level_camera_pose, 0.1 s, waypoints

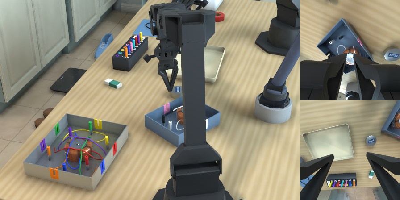R 104 612 1375, 4 100 4, -40 5 -92, 66. L 46 683 1158, 13 98 -17, 2 17 99, 13. Camera 792, -1 53 85, 100 1 0
R526653594504600504460505408066 L512671540513598483502517599013

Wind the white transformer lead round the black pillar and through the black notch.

R526653594503600504460505408066 L513679538512597481509518598013
